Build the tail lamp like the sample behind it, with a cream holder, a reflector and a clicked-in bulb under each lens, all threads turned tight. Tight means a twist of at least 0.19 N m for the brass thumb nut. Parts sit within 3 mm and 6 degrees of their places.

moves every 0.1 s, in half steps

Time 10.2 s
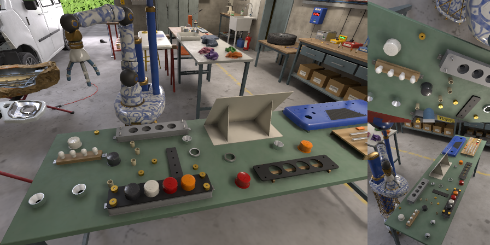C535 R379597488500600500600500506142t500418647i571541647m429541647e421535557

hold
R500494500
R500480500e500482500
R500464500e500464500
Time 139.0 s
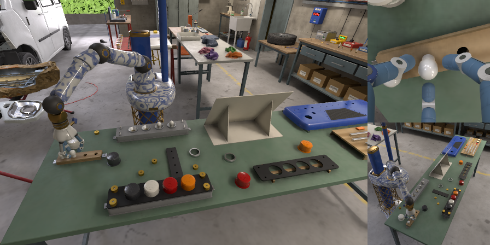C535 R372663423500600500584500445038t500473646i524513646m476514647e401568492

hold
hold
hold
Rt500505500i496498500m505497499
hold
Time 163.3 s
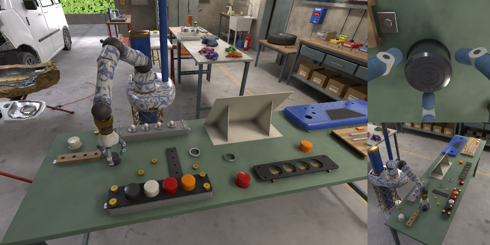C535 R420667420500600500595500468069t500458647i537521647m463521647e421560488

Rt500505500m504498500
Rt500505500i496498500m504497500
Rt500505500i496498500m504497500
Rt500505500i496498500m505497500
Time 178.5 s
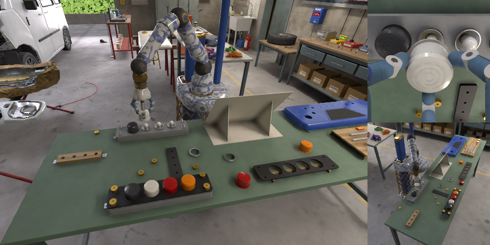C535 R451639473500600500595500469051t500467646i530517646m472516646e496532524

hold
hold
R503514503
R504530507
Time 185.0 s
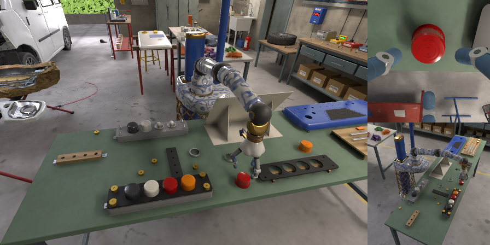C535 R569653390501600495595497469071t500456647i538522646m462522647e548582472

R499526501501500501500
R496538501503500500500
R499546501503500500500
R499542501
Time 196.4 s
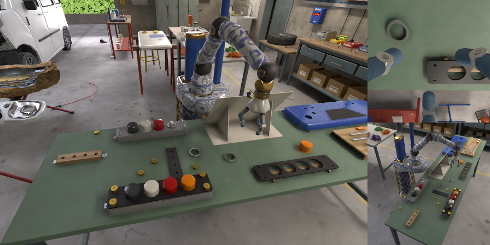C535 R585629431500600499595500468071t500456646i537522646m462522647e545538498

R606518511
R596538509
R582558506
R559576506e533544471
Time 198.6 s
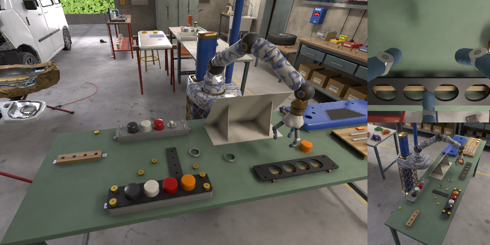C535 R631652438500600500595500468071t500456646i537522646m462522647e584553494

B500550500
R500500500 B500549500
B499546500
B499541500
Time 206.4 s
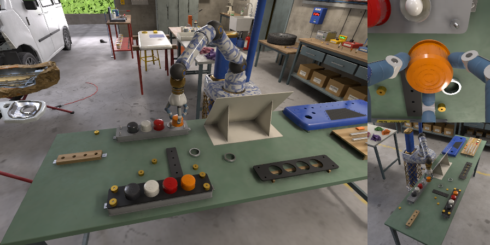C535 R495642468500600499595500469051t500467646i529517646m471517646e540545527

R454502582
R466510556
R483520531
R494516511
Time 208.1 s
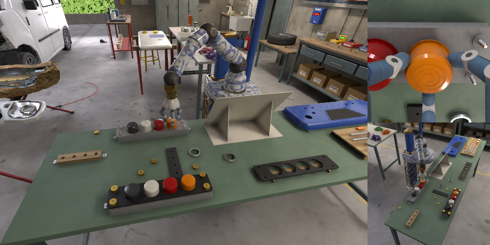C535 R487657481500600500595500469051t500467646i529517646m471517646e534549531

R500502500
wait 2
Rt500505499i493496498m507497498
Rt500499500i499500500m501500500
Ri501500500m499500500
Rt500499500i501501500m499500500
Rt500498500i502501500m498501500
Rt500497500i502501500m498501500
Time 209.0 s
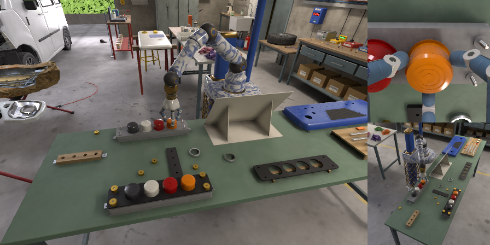C535 R487657481500600500595500469056t500464646i532518646m468518646e534549531

Rt500495500i504502500m496503500
hold
Rt500497500
hold
Rm499500500
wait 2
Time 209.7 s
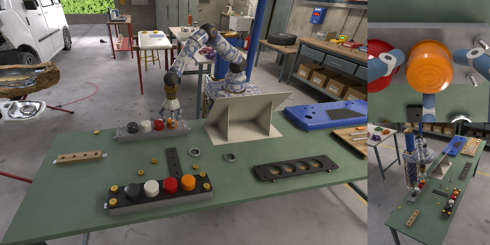C535 R487657481500600500595500469065t500459646i535520646m465520646e534549531

R500484500
R501464499
R510442485
R521434465t500497500i503502500m497502500
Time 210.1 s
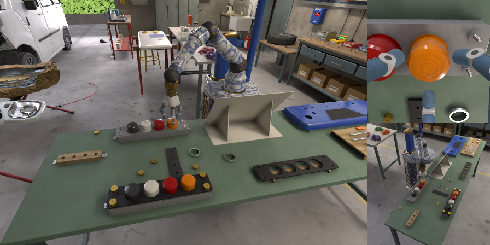C535 R488651480500600500595500469065t500459646i535520646m465520646e536546532

R536454437t500491500i508505500m492504500
R549482415t500486500i512507500m488507500
R554496404t500484500i514509500m486508500
R557500404t500483500i515509500m485509500
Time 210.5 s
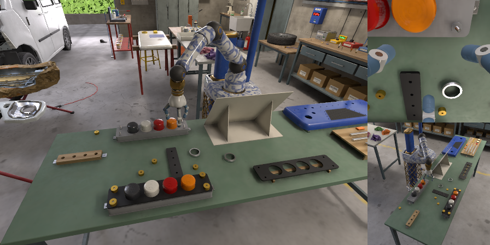C535 R497644464500600500595500469092t500445646i547527646m453527647e541547524

R556500406500502500500t500483500i516509500m484509500
R556500406t500484500i516509500m484509500
R560500407t500488500
R564500411
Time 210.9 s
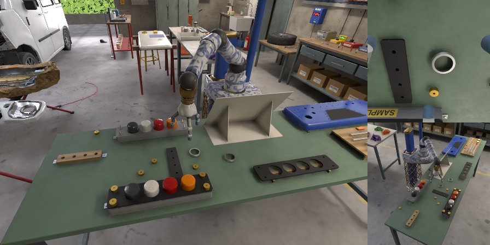C535 R509644444500600501595500468136t500424647i566538647m434538647e545554511

R574500418m498501500
R581500428
R591500441
R598500451
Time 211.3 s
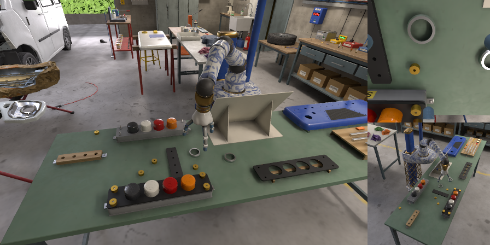C535 R526645429500600501595500468140t500422647i567539646m432539647e553559502

R605500464
R608500475
R608498484
R609498488499500499500
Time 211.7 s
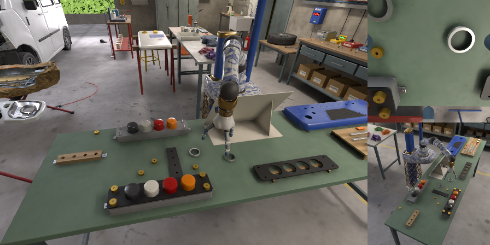C535 R549645423500600501595500468140t500422647i567539646m432539647e563557498

R609498491
R609500491
R608500489
R608500489
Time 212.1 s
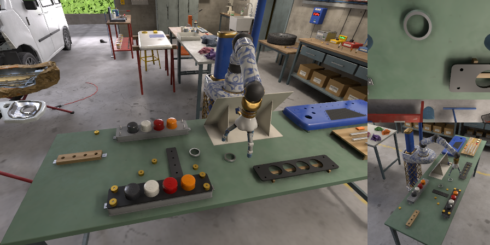C535 R572645420500600500595500468140t500422647i567539646m432539647e574554497

R610500489
R610500489499502499500
R610500489
R609498491
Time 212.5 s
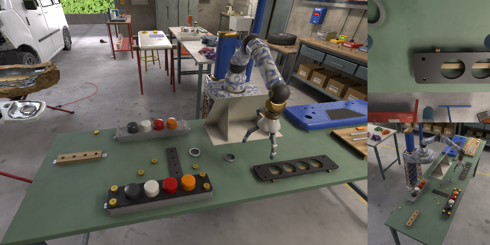C535 R595645418500600500594500467140t500422647i567539646m432539647e585555494

R609498491
R610500489
R610502489
R606506491
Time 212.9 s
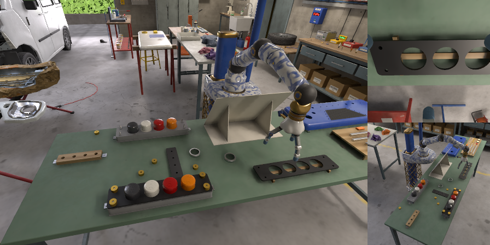C535 R619645416500600500594500467140t500422647i567539646m432539647e597560491

R592526491
R572548493
R542552495
R517542497
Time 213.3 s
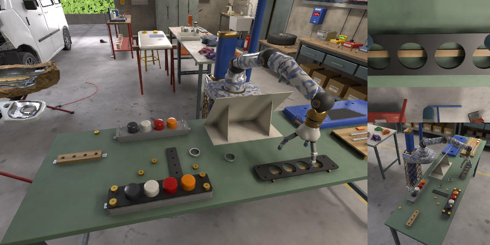C535 R634653414500600501594500467140t500422647i567539646m432539647e607570488

R503522500
hold
hold
hold
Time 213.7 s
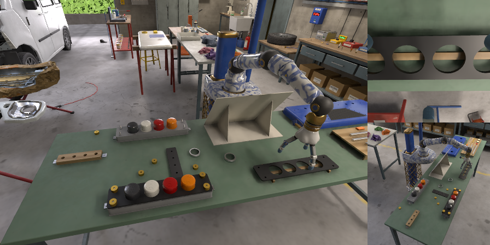C535 R635656414500600500594500467140t500422647i567539646m432539647e607571487

hold
R499512501
R500526503500498500500
R500538503
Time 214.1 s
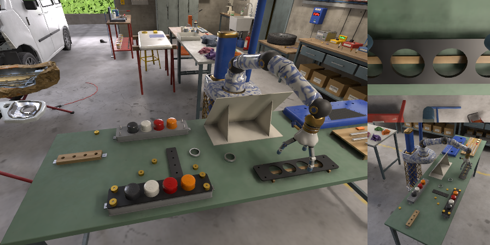C535 R635659415500600500595500467140t500422647i567539646m432539647e607572487

R500542503500498500500
R500542503
R500538500
R500530500
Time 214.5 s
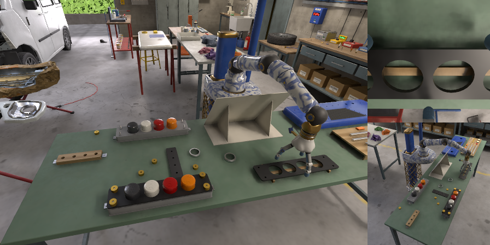C535 R635668415500600501595500468140t500422647i567539646m432539647e607576486

R500524500
R500514500
hold
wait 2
Rt500507500i495497500m504498500
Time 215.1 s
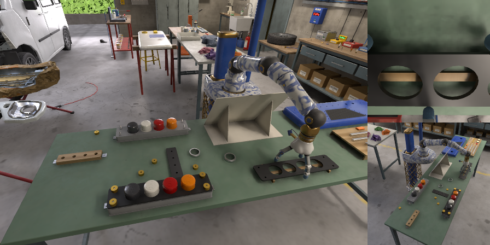C535 R635670415500600500595500468140t500422647i567539646m432539647e607578485

hold
Ri496498500m504498500
Ri496498500m504498500
Rt500501500i496498500m504498500
Rt500502500i496498500m503498500
Rt500503500i496497500m503498500
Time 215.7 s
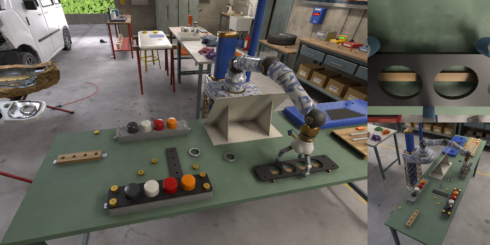C535 R635670415500600500595500468122t500430647i559534647m440535647e607578485

Rt500503500i496497500m503498500
Rt500503500i495498500m499501500
Rt500503500i495498500
Rt500503500i499500500
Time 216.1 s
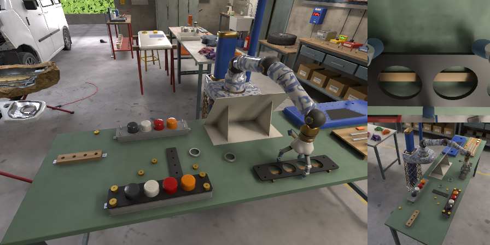C535 R635670415500600500595500468117t500434647i555531646m439535647e607578485

Rt500503500
Rt500503500
Rt500503500
hold
Rt500502500
Rt500502500
Rt500500501i496498501m503498501
Rt500504501i490494501m509494502
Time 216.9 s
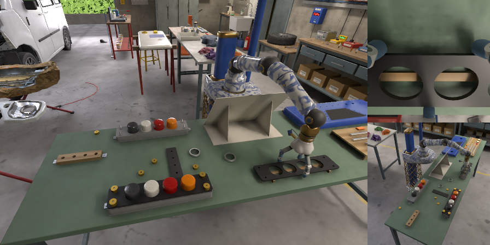C535 R635670415500600500595500468114t500437647i554531647m439536647e607578485

Rt500509500i484491500m515491502
Rt500511500m516490502
Rt500511500i487496500m518489501
Rt500509500i488496500m517490501
Ri488497500
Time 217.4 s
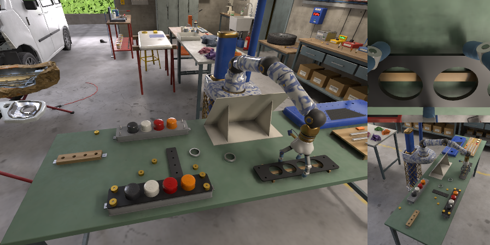C535 R635670415500600500595500468105t500442647i548524647m440535647e607578485

hold
R500492500
R500478500
R497454503
R493430504i488499500
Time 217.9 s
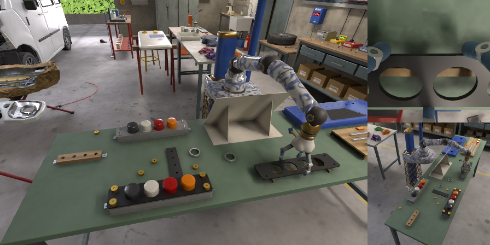C535 R634666415500600500595500468104t500443647i548524647m440535647e607575486

R479418510
R462416518
R442432529i488500499
R422456538e442430532
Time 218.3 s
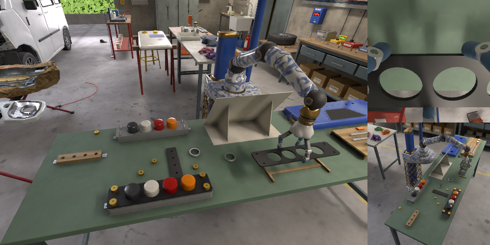C535 R627650419500600500595500468104t500443647i548524647m439535647e601561491

R411478543
R406490545
R412498545
R418500542t500506500i488501499
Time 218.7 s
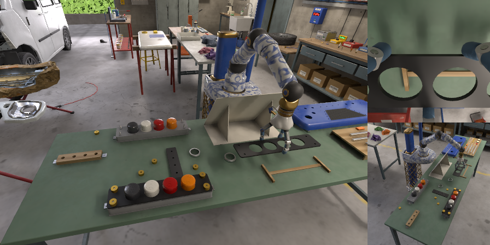C535 R608647428501600500595499468104t500443647i547524647m439535647e589549499

R433506532
R457516520
R482518510t500507500i490497500
hold
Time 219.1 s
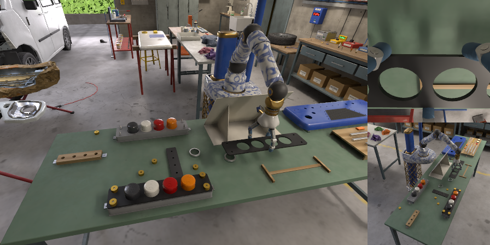C535 R598650433501600500595499468104t500443647i547524647m439535646e584546502

hold
hold
B500497500
B500487500
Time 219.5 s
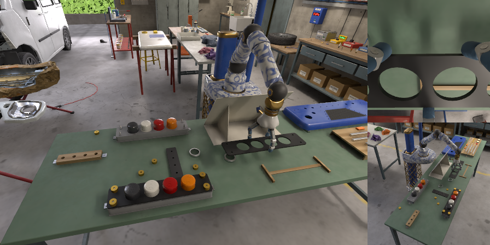C535 R598650433500600500595500468104t500443647i547523647m439535646e584546502

B500474500
B500462500
R496500499i488499499 B500455500
B500453501
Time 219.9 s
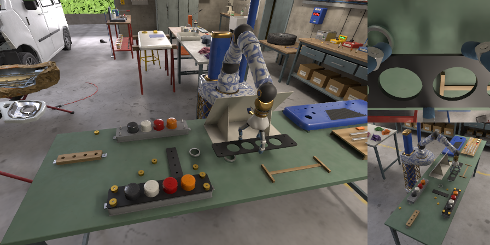C535 R584650430500600500595500468103t500443647i547523647m439535646e570546499

B500457501
B500465500
B500477500
hold
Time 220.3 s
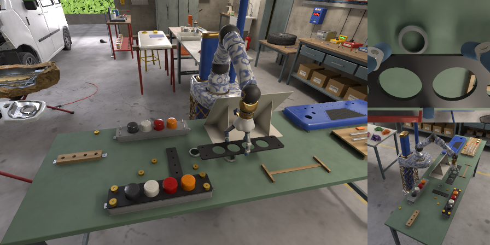C535 R569650427501600500595500468103t500443647i547523647m439535646e555546496

hold
R504496501 B500500500
R499482501
R494462500
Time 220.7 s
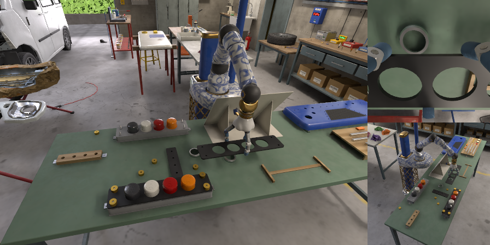C535 R569649427500600500595500468103t500443647i547523647m439535646e554545496

R494434503i488500500m517489502
R493412504
R482402510
R472398514
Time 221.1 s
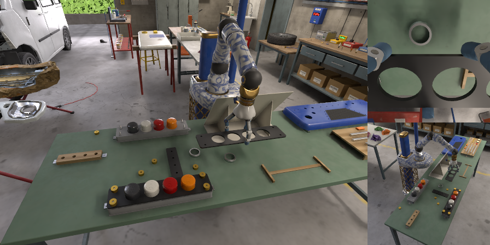C535 R567632428500600500595500468103t500443647i547524647m438534646e554539503

R460400520
R447406527
R435420533
R425432538
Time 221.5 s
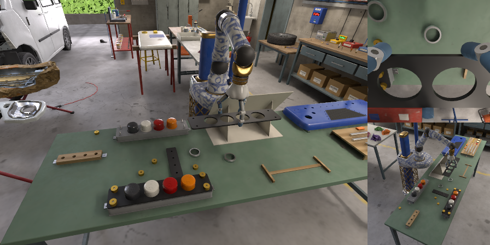C535 R556613433500600499595499468103t500443647i547524647m438534646e551532513

R415446542
R409458545
R405472546
R403482547
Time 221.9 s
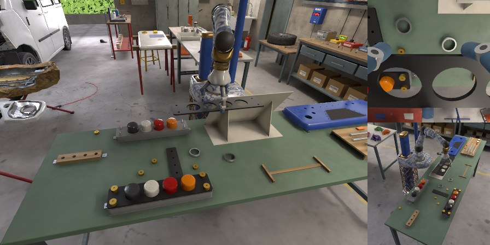C535 R537604442501600500595499469103t500443647i547524647m438534646e547527522

R403490547i489500499m519491502
R402496549
R402498549
R402498549
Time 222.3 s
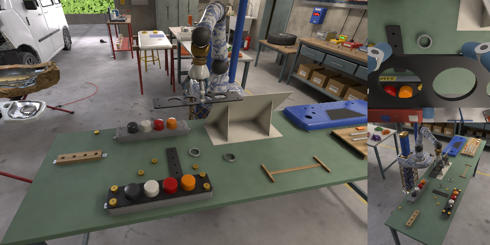C535 R517602453501600499595499469103t500444647i547524647m439535646e543525529

R401498550
R402500549501500501500
R402506549
R403514547
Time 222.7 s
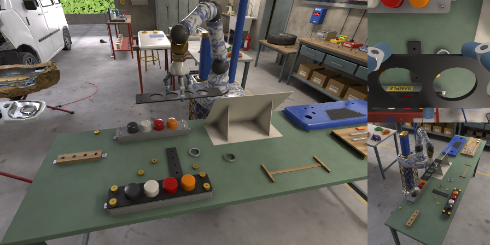C535 R496603463501600500595499469103t500444647i547524647m439535646e538525531

R405524546t500506500i488501499m518489502
R409532545
R413548543
R421560539500500503500
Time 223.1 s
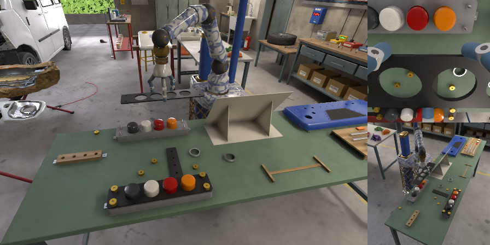C535 R476610473501600500595499469103t500444647i546524647m438534646e529528531

R430574535i490497500m518491502
R443584528
R456594521
R467600515m518490502
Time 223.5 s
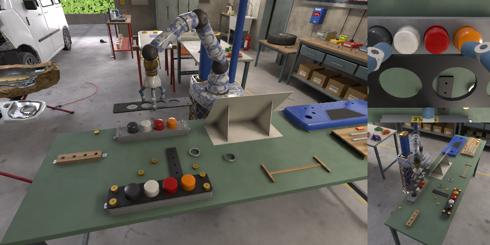C535 R463628479500600500595500469103t500444647i547523647m439535646e520534529

R480600511i489499499
R487592507
R494572503
R500548500i489500500m518489502
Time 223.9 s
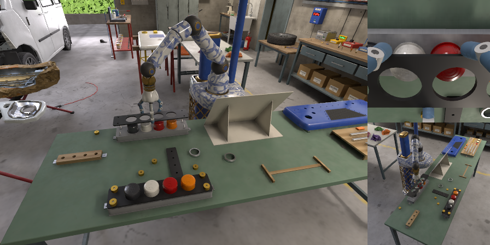C535 R460647481500600500595500469103t500444647i547523647m439535646e513541525

R503522500
R500506500
hold
hold
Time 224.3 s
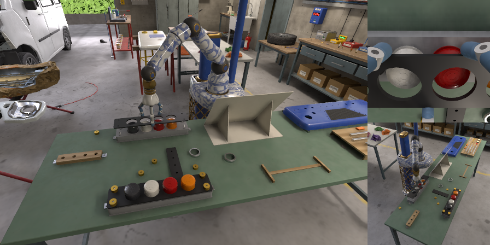C535 R460650481500600500595500469103t500444647i547523647m438534646e512542525

R503508503
R504518504500502500500
R503522503
R501520499
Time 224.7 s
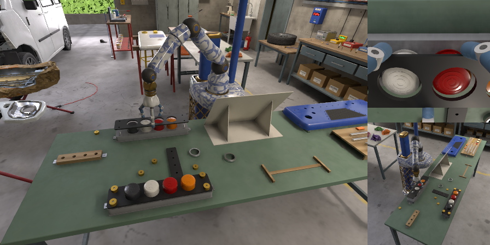C535 R461654481500600500595500468103t500444647i547523647m438534646e511543524

R500518500
R500516500i488501499
R500510500
R500504500
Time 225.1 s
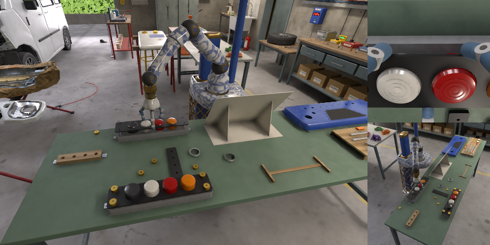C535 R461657481500600500595500468103t500444647i546523647m438534646e510545523

hold
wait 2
R500500500
R499502501500502503500
R499506501
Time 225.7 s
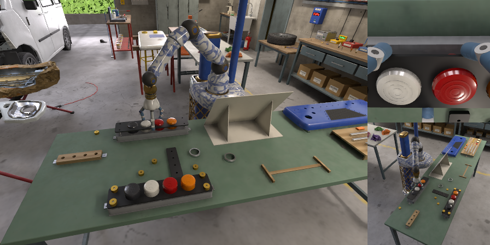C535 R460658481499600500594501467103t500444647i546523647m438534646e510545523

R501508501
R501510501
R500510500
R500498500
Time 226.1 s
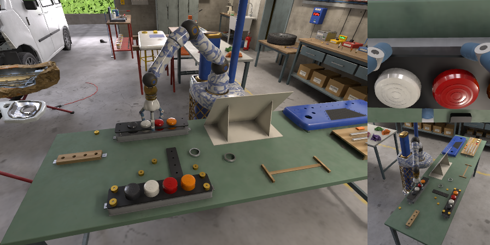C535 R460659482499600500594501467103t500444647i546523647m438534646e509545523

Ri491498500m519491502
hold
hold
Ri490499500m518490502
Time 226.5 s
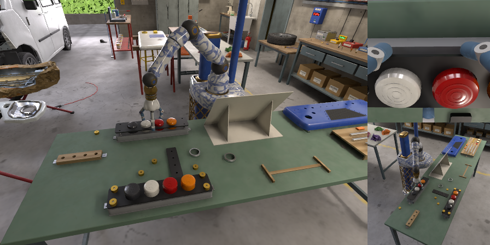C535 R460659482499600500594501467103t500444647i547523647m439535646e510545523

Ri489499500
Rm517489502
R499498499
R497500497i489500499
hold
R501500499
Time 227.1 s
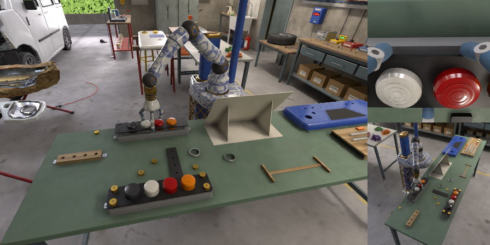C535 R460659481499600500594501467102t500444647i546522647m438534646e509545522

hold
R503498500
R503498500
R504498501
hold
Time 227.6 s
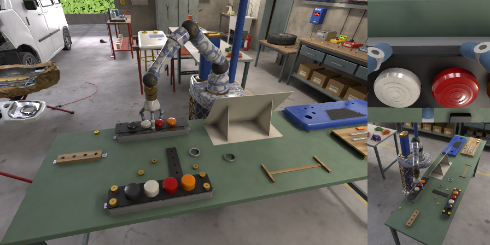C535 R461659481499600500594501467102t500444647i546522647m438534646e510545522

R501500501i489501499
R500500503
R499500504m518489502
R497498503i489501500
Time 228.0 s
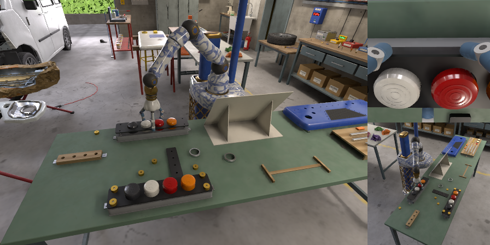C535 R461659482499600500594501467102t500444647i546522647m438534646e510545523

hold
R497500500
R497500500
R497500497
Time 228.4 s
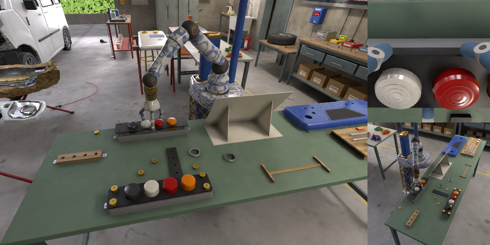C535 R460659482499600500594501467102t500444647i546523647m438534646e509545523

hold
R501498499
R503498500i488501499
hold
